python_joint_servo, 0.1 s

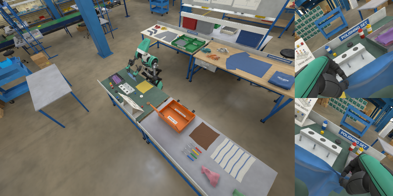R joints 41 30 -30 139 24 -102 50, 457 -85 159, 16 18 -97, 98 4 17, 0, tips 16 46 122, 16 62 124, 6 45 62, -10 43 56, -22 42 51. L joints 43 37 -27 139 31 -98 51, 464 111 164, 16 -17 -97, -98 4 -17, 0, tips 16 -44 122, 16 -58 124, 7 -45 62, -10 -43 56, -22 -42 51. Torso joints 198. Base. Camera 1277 1692 1656, -34 -53 -78, -75 65 -12
right.servo_j([0.724, 0.521, -0.516, 2.425, 0.424, -1.777, 0.873])
right.gripper.move(0.000)
right.move_thumb(0.016, 0.046, 0.122)
right.move_index(0.016, 0.062, 0.124)
right.move_middle(0.006, 0.045, 0.062)
right.move_ring(-0.010, 0.043, 0.056)
right.move_little(-0.022, 0.042, 0.051)
left.servo_j([0.745, 0.648, -0.473, 2.422, 0.543, -1.713, 0.896])
left.gripper.move(0.000)
left.move_thumb(0.016, -0.044, 0.122)
left.move_index(0.016, -0.058, 0.124)
left.move_middle(0.007, -0.045, 0.062)
left.move_ring(-0.010, -0.043, 0.056)
left.move_little(-0.022, -0.042, 0.051)
torso.move(0.198)
base.move(0.000, 0.000, 0.000)

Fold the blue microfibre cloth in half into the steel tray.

right.servo_j([0.772, 0.503, -0.506, 2.368, 0.433, -1.752, 0.844])
right.move_thumb(0.016, 0.048, 0.121)
right.move_index(0.016, 0.059, 0.124)
right.move_middle(0.006, 0.045, 0.063)
right.move_little(-0.021, 0.041, 0.051)
left.servo_j([0.794, 0.627, -0.479, 2.373, 0.534, -1.704, 0.879])
left.move_thumb(0.017, -0.056, 0.117)
left.move_index(0.019, -0.044, 0.118)
left.move_middle(0.007, -0.045, 0.063)
left.move_ring(-0.010, -0.042, 0.056)
left.move_little(-0.021, -0.041, 0.051)
